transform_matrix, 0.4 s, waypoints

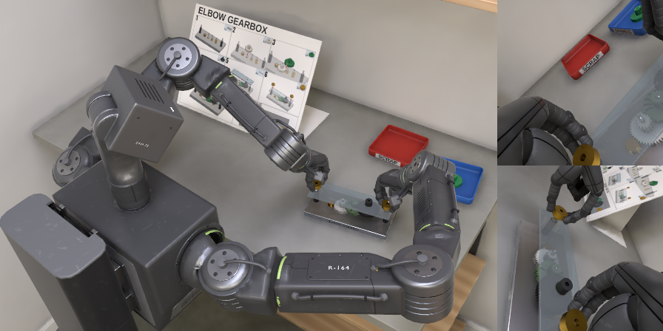R 516 -257 923, 0 0 -100, 37 93 0, 18, tips 13 24 104, 20 55 105, 5 55 105, -8 35 48, -18 35 43. L 472 -90 924, -1 -1 -100, -100 -9 1, 18, tips 13 -24 104, 20 -55 105, 5 -55 105, -8 -35 47, -18 -35 43. Base. Camera -303 -671 1909, 51 52 -69, 66 -75 -8
right matrix: -0.929 0.370 0.001 0.516 0.370 0.929 -0.005 -0.257 -0.002 -0.004 -1.000 0.923; gripper: 0.018; thumb: 0.013 0.024 0.104; index: 0.020 0.055 0.105; middle: 0.005 0.055 0.105; ring: -0.008 0.035 0.048; little: -0.018 0.035 0.043
left matrix: 0.092 -0.996 -0.006 0.472 -0.996 -0.092 -0.011 -0.090 0.010 0.007 -1.000 0.924; gripper: 0.018; thumb: 0.013 -0.024 0.104; index: 0.020 -0.055 0.105; middle: 0.005 -0.055 0.105; ring: -0.008 -0.035 0.047; little: -0.018 -0.035 0.043
base: 0.000 0.000 0.000

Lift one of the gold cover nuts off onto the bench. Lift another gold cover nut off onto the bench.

right matrix: -0.973 0.232 -0.002 0.516 0.232 0.973 0.003 -0.256 0.003 0.003 -1.000 0.923; gripper: 0.003; thumb: 0.015 0.043 0.098; index: 0.018 0.044 0.102; middle: 0.005 0.045 0.101; ring: -0.008 0.036 0.047
left matrix: 0.231 -0.973 0.000 0.472 -0.973 -0.231 0.003 -0.089 -0.003 -0.001 -1.000 0.924; gripper: 0.003; thumb: 0.014 -0.045 0.097; index: 0.018 -0.046 0.102; middle: 0.005 -0.046 0.101; ring: -0.009 -0.035 0.047
